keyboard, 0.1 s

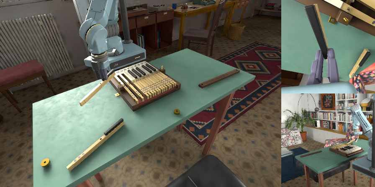R -191 351 568, -1 100 -1, 91 1 -41, 10. Base. Camera 479, -5 63 78, 100 8 0

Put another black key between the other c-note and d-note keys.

> d13 r3 w11 q7 x10
